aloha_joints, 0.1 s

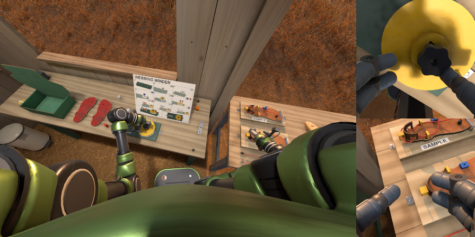R joints 76 -20 135 -117 104 -130, 320 -480 992, 65 -41 -65, -53 -85 0, 34, tips 0 -26 145, 12 25 146, -12 25 146. L joints 10 -5 116 41 -102 109, 436 210 881, 0 0 -100, 29 -96 0, 47, tips 0 35 146, 12 -29 147, -12 -28 147. Torso joints 649. Base. Head -4 62. Camera 97 -6 1636, 47 -3 -88, -7 -100 0
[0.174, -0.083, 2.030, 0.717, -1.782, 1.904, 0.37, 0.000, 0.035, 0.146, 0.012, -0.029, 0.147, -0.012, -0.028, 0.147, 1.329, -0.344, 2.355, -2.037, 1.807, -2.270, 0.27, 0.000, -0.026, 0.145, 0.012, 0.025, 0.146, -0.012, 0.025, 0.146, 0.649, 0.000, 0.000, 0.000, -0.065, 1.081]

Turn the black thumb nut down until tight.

[0.228, -0.085, 2.030, 0.724, -1.815, 1.865, 0.25, 0.000, 0.027, 0.145, 0.012, -0.029, 0.147, -0.012, -0.028, 0.146, 1.324, -0.346, 2.356, -2.039, 1.804, -2.269, 0.27, 0.000, -0.026, 0.146, 0.012, 0.025, 0.146, -0.012, 0.026, 0.146, 0.649, 0.000, 0.000, 0.001, -0.065, 1.081]
